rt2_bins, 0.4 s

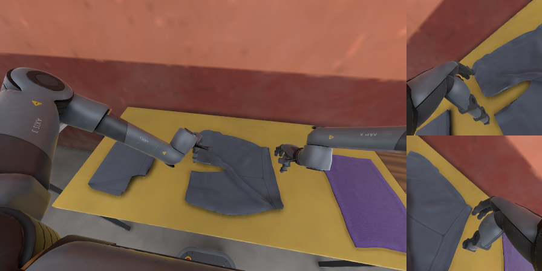R 537 -280 352, 0 -1 -100, 100 1 0, 66, tips 16 5 124, 27 88 125, 6 88 124, -16 88 121. L 543 106 356, 0 0 -100, -100 0 0, 96, tips 17 13 122, 29 -106 124, 6 -107 125, -18 -107 121. Base. Head 9 49. Camera 127 12 942, 65 10 -75, 15 -99 0

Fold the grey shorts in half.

0 127 128 99 128 128 128 78 128 128 128 128 128 128 128 128 128 128 128 128 128 128 100 128 128 128 0 128 128 128 128 128 128 128 128 128 128 128 128 128 128 128 128 128
